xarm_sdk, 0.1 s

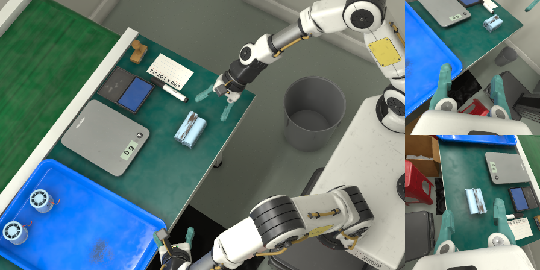R 506 56 137, 30 67 -68, 92 0 40, 72. L 402 410 134, 52 -60 -61, -77 -63 -4, 72. Camera 76 642 1642, 25 -31 -92, -85 -53 -5
right.set_servo_cartesian([505.6, 56.3, 137.3, 149.3, -37.8, 110.0])
right.set_gripper_position(845)
left.set_servo_cartesian([401.6, 409.9, 134.4, -176.3, -52.2, -53.5])
left.set_gripper_position(850)

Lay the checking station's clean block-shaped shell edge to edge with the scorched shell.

finish()
